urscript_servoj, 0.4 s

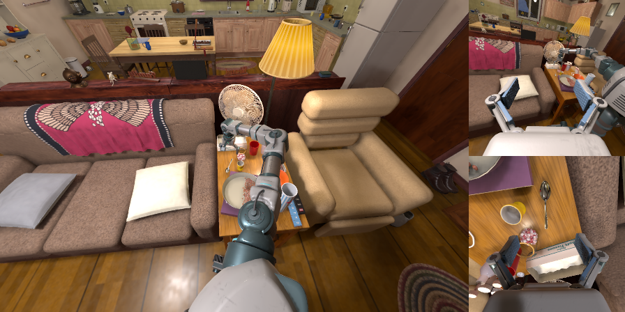R joints 78 96 -91 75 -83 74 -114, 303 -720 132, -1 1 -100, 100 4 -1, 96. L joints 57 43 -8 100 -53 78 -25, 476 193 531, 6 -100 -7, -98 -7 17, 96. Torso joints 293. Base. Head -72 50. Camera 63 -76 912, 19 -61 -77, -95 -31 0
servoj([1.3624, 1.6784, -1.5891, 1.3096, -1.4541, 1.2859, -1.9954]) # right
rq_move(0) # right
servoj([0.9990, 0.7495, -0.1449, 1.7460, -0.9265, 1.3678, -0.4420]) # left
rq_move(0) # left
set_torso([0.293])
set_base([0.000, 0.000, 0.0000])
set_head([-1.2590, 0.8741])

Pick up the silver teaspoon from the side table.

servoj([1.3450, 1.6695, -1.6066, 1.3012, -1.4448, 1.2519, -2.0065]) # right
rq_move(106) # right
set_head([-1.2572, 0.8739])
